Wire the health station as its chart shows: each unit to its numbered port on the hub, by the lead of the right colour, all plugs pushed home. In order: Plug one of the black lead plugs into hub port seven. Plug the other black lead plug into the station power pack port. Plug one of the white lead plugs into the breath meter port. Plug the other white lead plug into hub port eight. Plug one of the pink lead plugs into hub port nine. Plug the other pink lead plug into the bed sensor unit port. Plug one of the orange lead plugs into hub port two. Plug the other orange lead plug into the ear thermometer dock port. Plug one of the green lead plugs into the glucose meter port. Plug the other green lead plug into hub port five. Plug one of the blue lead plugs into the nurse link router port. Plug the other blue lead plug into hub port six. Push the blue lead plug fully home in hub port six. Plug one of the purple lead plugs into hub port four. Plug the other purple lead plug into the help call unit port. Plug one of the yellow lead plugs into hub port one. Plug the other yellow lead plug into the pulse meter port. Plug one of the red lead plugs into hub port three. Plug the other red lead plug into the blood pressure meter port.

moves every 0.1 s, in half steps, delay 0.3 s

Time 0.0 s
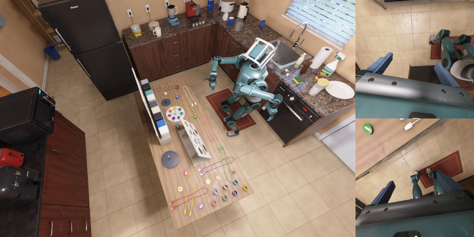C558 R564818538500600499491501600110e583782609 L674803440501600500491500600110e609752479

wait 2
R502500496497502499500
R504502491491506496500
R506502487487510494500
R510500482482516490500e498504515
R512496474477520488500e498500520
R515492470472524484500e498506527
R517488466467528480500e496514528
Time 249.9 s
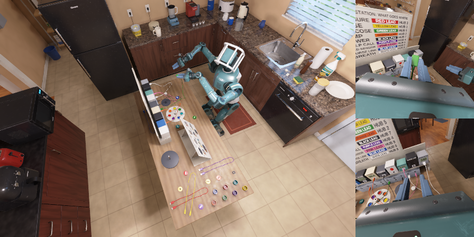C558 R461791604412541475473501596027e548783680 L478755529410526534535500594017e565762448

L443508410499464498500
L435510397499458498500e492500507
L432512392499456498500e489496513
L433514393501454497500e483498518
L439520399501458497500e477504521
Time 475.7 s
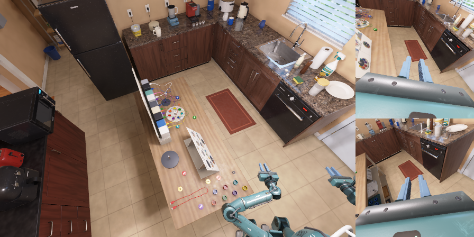C558 R739790316507540591600500492021e798765223 L629790325508542590600500492021e555780251

B488507493
B492504495
B496502497
B499502501
B501504508
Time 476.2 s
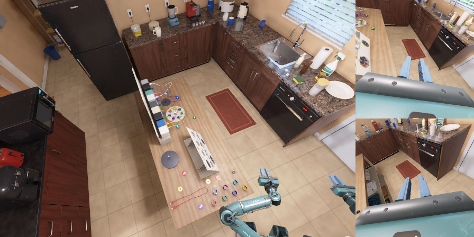C558 R738790305511541591599500488021e794765212 L629790318511542590599500488021e551780248

B502508516
B502512524
B502516532
B502520539
B502523545
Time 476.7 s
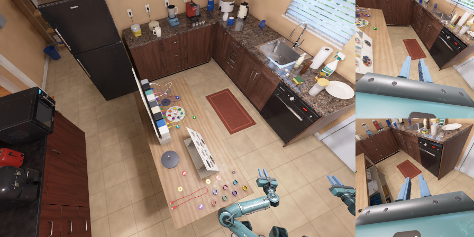C558 R731790307508541591600500491021e789765218 L622790318508542590600500491021e545780244

B503526552
B503528558
B503531562
B503533567
B504535570
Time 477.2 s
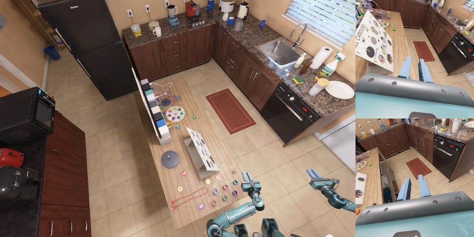C558 R697790319492541591600500508021e767765242 L587790310493542590600500508021e523780223

B504537573
B504537574
B503537575
B503538577
B504537575
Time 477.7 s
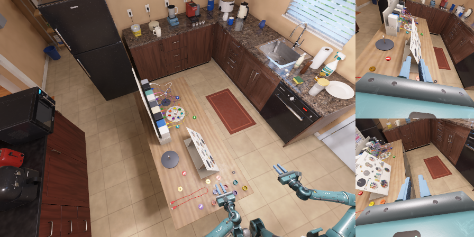C558 R639790325469541586594500534021e727765270 L536791288469542585594500534021e497780185

B504536573
B503536571
B503534568
B503532566
B503529559
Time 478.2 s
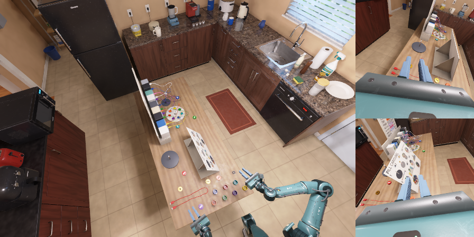C558 R579790314445541573580500560021e679765287 L490791249446542573580500560021e483780140

B504527554
B503524548
B503521542
B502517535
B502514528
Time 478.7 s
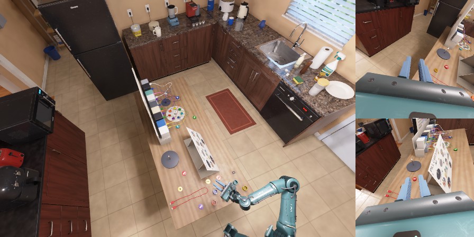C558 R534790293430541559564500577021e639765289 L463790209431542558564500577021e481780102

B501510520
B501506512
hold
hold
hold
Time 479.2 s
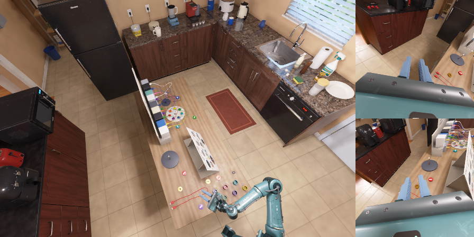C558 R514790279424541550555500583021e622765288 L453790187425542550555500583021e482780086

hold
hold
hold
hold
B502502497
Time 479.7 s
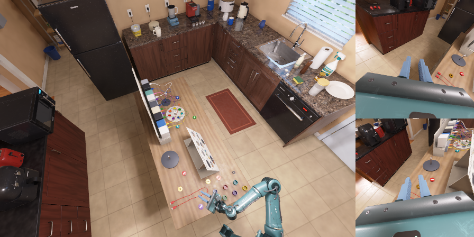C558 R514790279423541550555500584021e622765288 L453790187424542550555500583021e482780087

B507506490
B514512481
B522518472
B528523463
B532527457
B536529452
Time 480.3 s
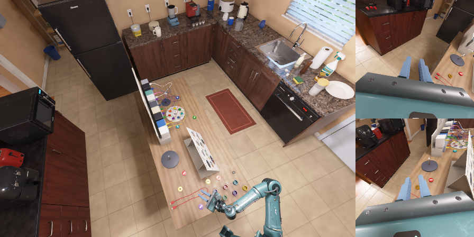C558 R513790282426540554559500581021e621765285 L448790194427542554559500580021e471780092

B539531449
B541532446
B540532447
B538530449
B536529452
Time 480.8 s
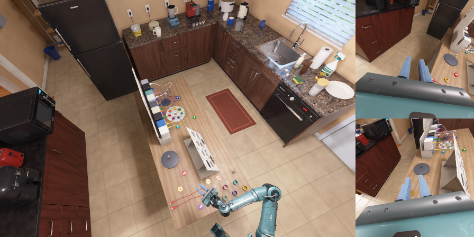C558 R511790294438541567573500568021e618765277 L430790219439542567574500568021e434780115

B531525458
B526521465
B520517473
B513511482
B506505491
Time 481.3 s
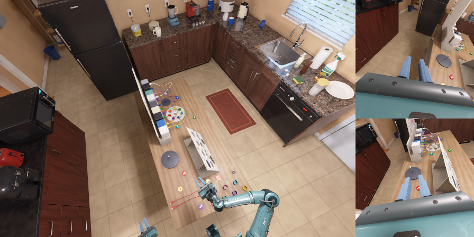C558 R511790305450541577584500554021e614765269 L419791246451542576584500554021e405780142

hold
hold
hold
hold
hold
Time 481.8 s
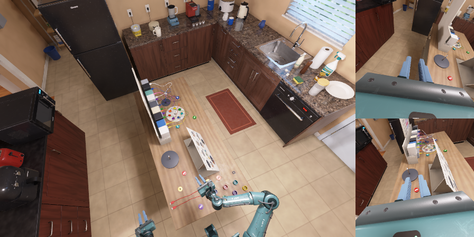C558 R512790307453541578586500551021e613765268 L417790251454542578586500551021e400780148

hold
R494514506496504498539
R488532514490510495500
R477558528480518491500
R467580539473524486500
R461596544467528485500e399490533
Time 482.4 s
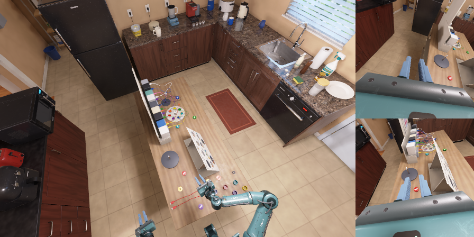C558 R510793308457544578588500548032e609764270 L417790251454542578586500551021e399780148

R459600544464530487500e394500529
R459600544463532490500e397518527
R459598541463532492500e400534523
R458600542462530495500e401546518
R457598540463530497500
